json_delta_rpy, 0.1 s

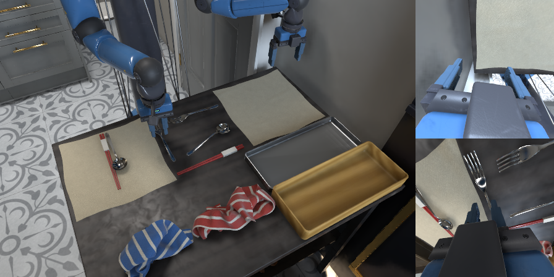R 431 -106 55, 0 0 -100, 14 99 0, 28. L 339 413 100, 0 0 -100, -13 -99 0, 94. Base. Camera 1102 -251 790, -59 27 -76, 43 90 -1

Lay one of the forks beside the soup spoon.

{"right": {"position": {"x": 0.2, "y": 2.2, "z": -2.0}, "rotation": {"roll": -0.1, "pitch": 0.0, "yaw": 2.9}, "grip": 0.30}}
